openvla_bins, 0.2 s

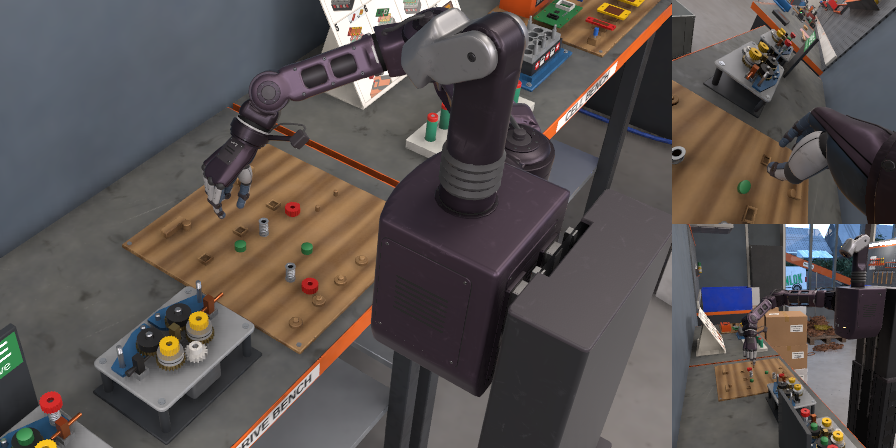R -169 -27 1502, -4 75 66, -73 43 -53, 14, tips 13 20 105, 13 58 105, 5 37 62, -8 34 55, -17 33 50. Base. Camera 1990, 3 -75 -67

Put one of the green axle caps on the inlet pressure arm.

132 136 153 129 133 131 43 128 128 128 128 128 128 128 128 128 128 128 128 128 128 128 128 128 128
